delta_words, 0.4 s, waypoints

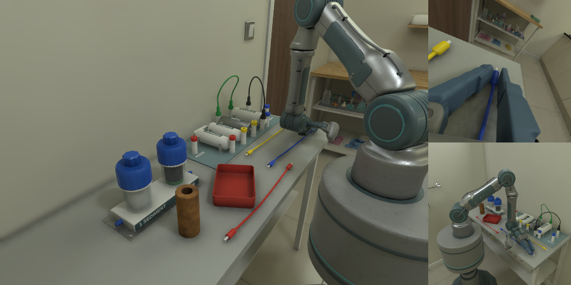R 440 488 1076, 61 42 67, 78 -14 -61, 14. Base. Camera 508, 0 46 89, 100 0 0

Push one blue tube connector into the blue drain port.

R down 2 near 1 tipaway 0 close 14 B500500500
